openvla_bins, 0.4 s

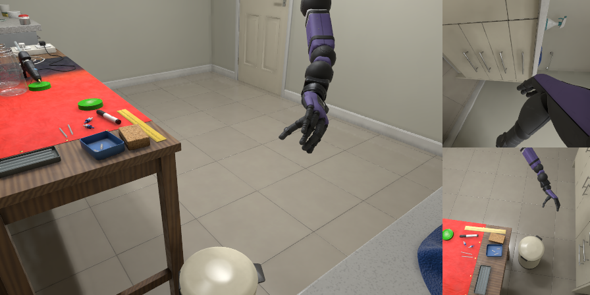R 189 -15 804, -68 73 -2, 35 30 -89, 93, tips 15 -10 122, 21 103 119, 4 105 123, -13 105 119, -28 102 98. Camera 1187, 0 -88 -47

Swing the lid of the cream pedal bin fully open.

128 156 143 128 128 128 255 128 128 128 128 128 128 128 128 128 128 128 128 128 128 128
